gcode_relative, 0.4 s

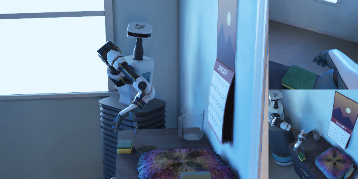R 435 -515 952, 28 -32 -90, -77 -64 -1, 89, tips 15 -5 124, 21 99 126, 4 99 125, -12 100 122, -28 99 105. Camera 1654 -1702 1605, -67 69 -25, 72 69 -3

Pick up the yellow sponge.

G91 G1 X1.5 Y-1.3 Z-2.9 A-0.1 B0.3 C-0.1 S88.2
